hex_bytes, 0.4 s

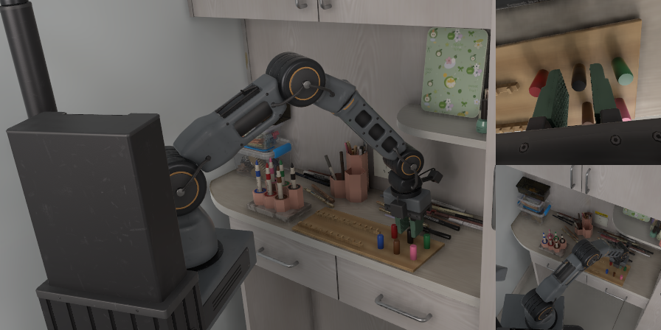R 308 727 1280, 10 99 9, 71 0 -71, 26. Base. Camera 776, -4 38 92, 99 11 0

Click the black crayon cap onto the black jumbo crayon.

7E38038DF800800800B9D800800800
